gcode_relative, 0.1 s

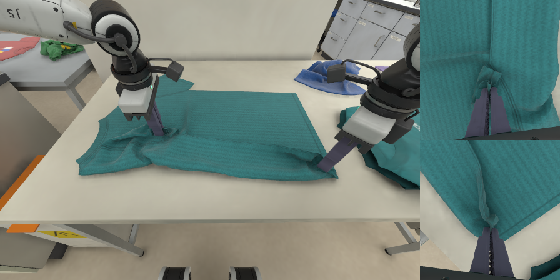R 360 -274 853, 0 0 -100, 66 -75 0, 3. L 478 146 847, 14 0 -99, -99 -2 -14, 4. Base. Head 0 49. Camera 148 0 1178, 66 0 -75, 0 -100 0

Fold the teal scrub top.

T1 G91 G1 X0.0 Y0.0 Z1.2 A0.0 B0.0 C0.5 S4.1
T2 G91 G1 X0.9 Y0.0 Z1.1 A0.0 B0.0 C0.0 S6.3
